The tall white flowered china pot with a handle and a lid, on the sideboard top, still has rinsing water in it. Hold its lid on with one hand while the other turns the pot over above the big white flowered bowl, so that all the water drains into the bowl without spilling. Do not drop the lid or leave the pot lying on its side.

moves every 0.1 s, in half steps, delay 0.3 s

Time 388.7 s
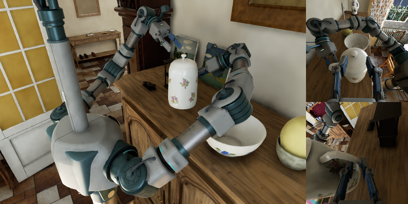C531 R542597469423556532559542569019e553581378 L519561461553546429420499439047e444599500

L524518473
L518514476
L509510479
L503506484
L499502489
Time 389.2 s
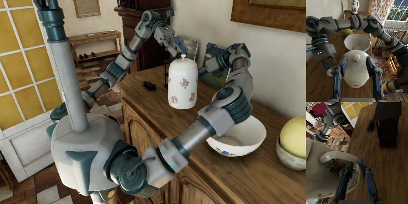C531 R542597469423556532559542569019e553581378 L526565456553546429420499440047e447602498

R494494498497500503500 L497500495
hold
hold
L494496501500500500460
L493496499500500500460
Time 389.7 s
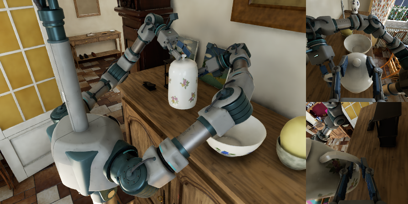C531 R542597469423555532559542569019e553581378 L528567453553546429420499440047e448603498

L494496498500500500460
L494498498500500500469
hold
hold
L494496501
